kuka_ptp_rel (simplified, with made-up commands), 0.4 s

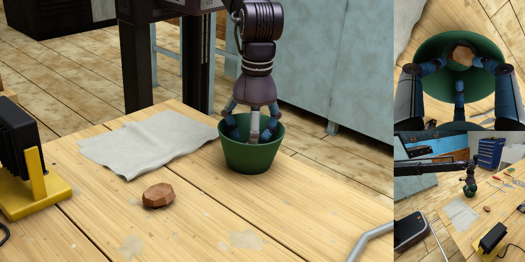R joints 37 261 265 0 -90 -52, 822 -580 911, 0 0 -100, 97 26 0, 55, tips 0 -36 147, 30 18 146, -31 18 147. Torso joints 677. Camera 1331 -1199 1369, -64 59 -49, 67 74 1

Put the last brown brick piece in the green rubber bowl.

GRIP(55.5)
SET_torso({t1 24.4})
